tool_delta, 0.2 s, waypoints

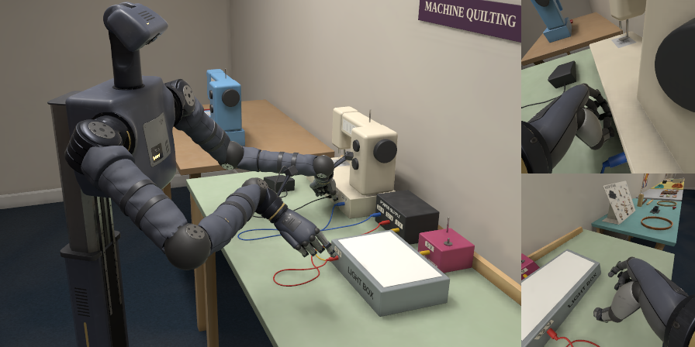R 149 733 1371, 52 79 33, 53 0 -85, 48, tips 15 4 124, 15 89 125, 6 43 74, -10 40 66, -21 39 59. L 253 864 1975, 39 91 14, 33 0 -94, 2, tips 14 -34 105, 19 -58 109, 7 -46 62, -10 -44 55, -23 -42 50. Base. Camera 894, 0 36 93, 100 1 0

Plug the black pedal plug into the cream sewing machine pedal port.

R500500500t500500500i499500500m500500499r500500500l500500500 L500499501500500500505t500504501i499496500m500500500r500500500l500500500 B500500500
